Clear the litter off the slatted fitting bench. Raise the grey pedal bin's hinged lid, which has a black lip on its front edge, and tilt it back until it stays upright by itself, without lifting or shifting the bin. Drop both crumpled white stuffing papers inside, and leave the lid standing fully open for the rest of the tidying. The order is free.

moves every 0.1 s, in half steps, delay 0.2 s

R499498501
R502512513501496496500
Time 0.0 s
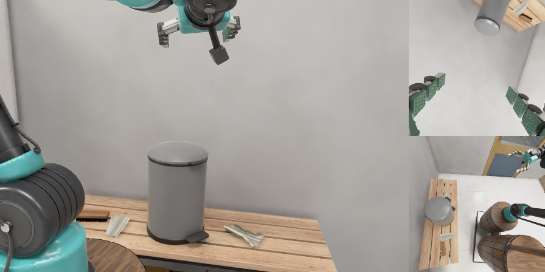C515 R495494432490531594402514485116

R506534529502490489500
R509554548503486481500
R512568562504482477500
R515576567504480474500
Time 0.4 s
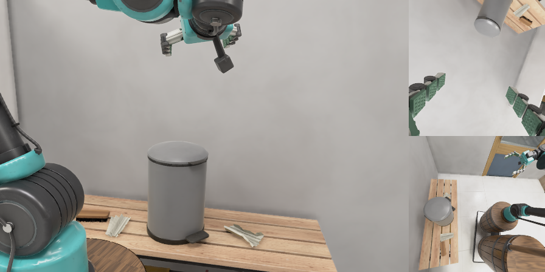C515 R496499436487531594404520480116

R515578567504480474469
R514578569503480473500
R514580569503480473460
R514580569504480474460
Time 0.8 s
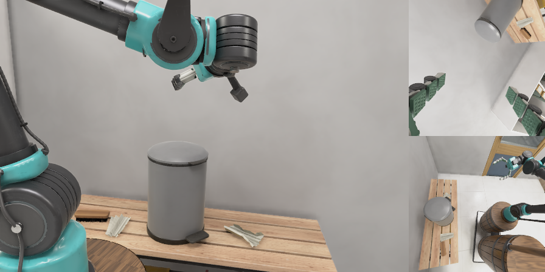C515 R499517451478530593414539467116

R514578569503480473460
R514578569503480473460
R515580567503480473460
R515580567503480473460
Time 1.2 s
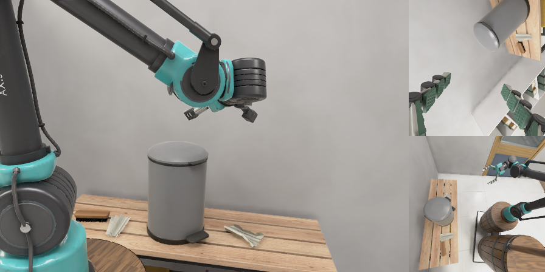C515 R502535467470533590430556456094

R514580569503480473460
R514580569503480473460
R515580567503480473460
R515578567504480474460
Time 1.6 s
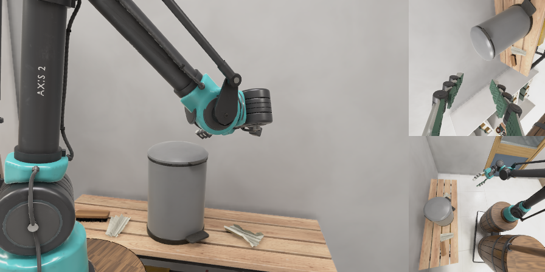C515 R505553482463536585450570448051

R515578567504480474470
R514578566504480471500
R514578566504480471500
R511578566503480473500
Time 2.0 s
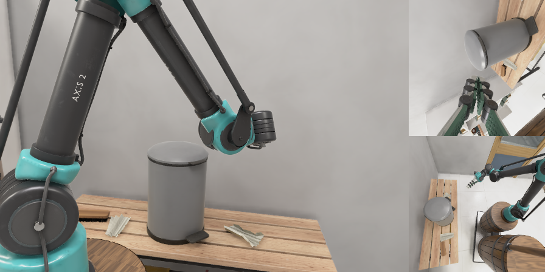C515 R509571497457541581474579445000

R510578567503480473500
R507578568503480473500
R505578566503480473500
R501576568504480474500
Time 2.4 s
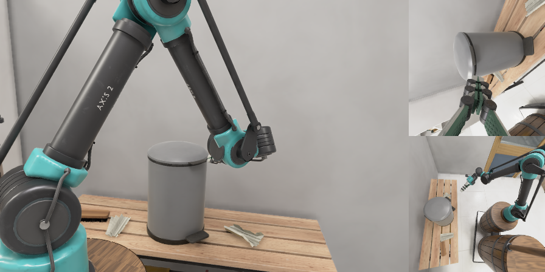C515 R511590513454548575499584446000

R496574568504480474500
R489564560503482476500
R484548545503486481500
R487528526502492489500
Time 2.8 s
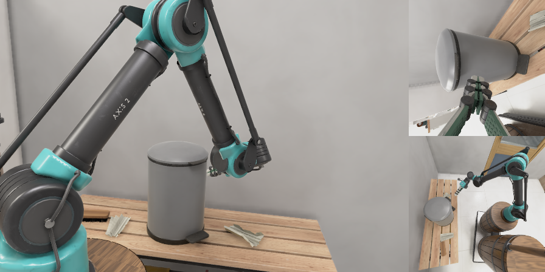C515 R511607528453555569524583451000

R494508510
R497498500500500497500
hold
hold
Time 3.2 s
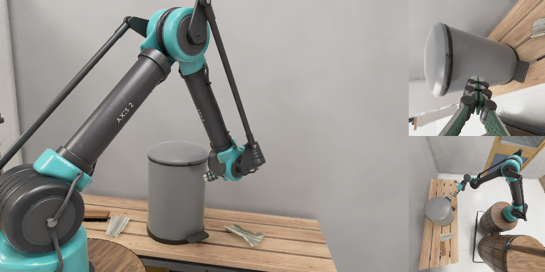C515 R509613534453557567533582453000

R499496499
hold
R497492497
hold
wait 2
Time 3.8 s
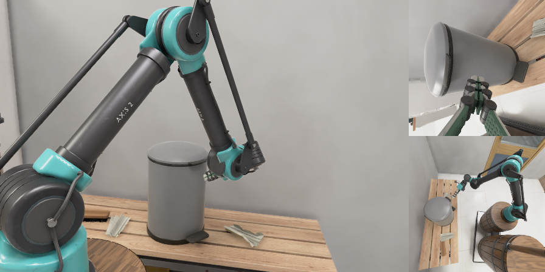C515 R509612533453558567533582453000

R488498516
R476500533
R471500539
R470496537500500500500
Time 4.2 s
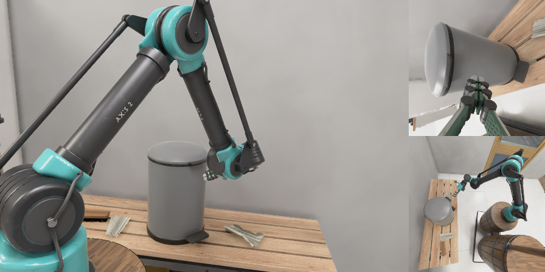C515 R508612535453557567533582453000

R475484531
R483468522
R489456509
R495448503
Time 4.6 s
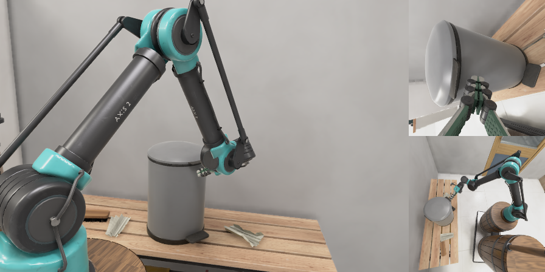C515 R502611544453558567533582453000

R495440503
R493432505
R489420509
R484408515
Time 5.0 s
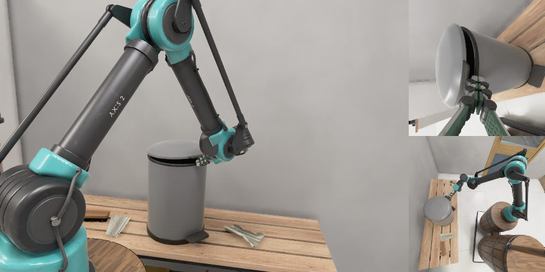C515 R501601545453558567533582453000

R480402520
R476402524
R471406533
R467410537
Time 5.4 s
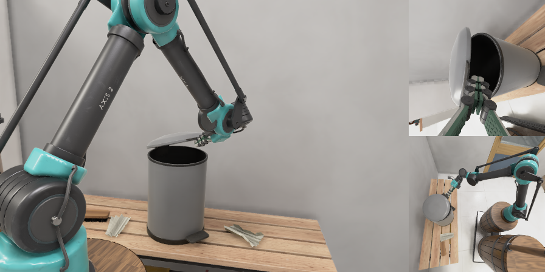C515 R498579549453558567533581452000

R461414543
R456420547
R452426554
R448432558
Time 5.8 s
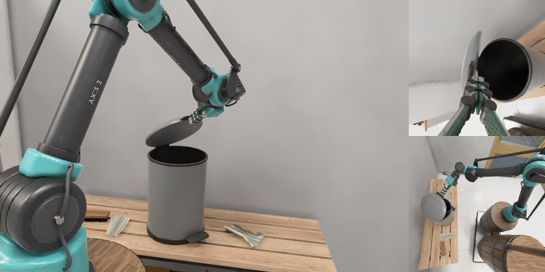C515 R491562557453558566533581452000

R446440561
R443446564
R439454569
R438464570
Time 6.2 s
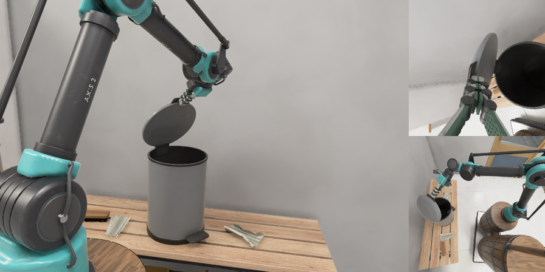C515 R480548570453558566533581452000

R440474564
R447482557
R459488546
R468492536
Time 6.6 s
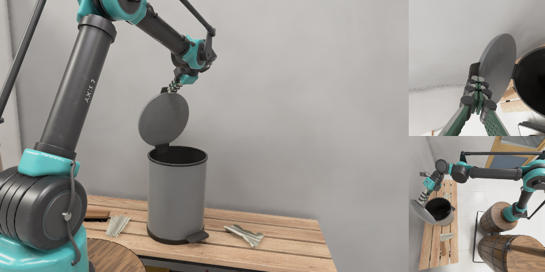C515 R467540585453558567533581452000

R475494526
R481496518
R489498509
hold
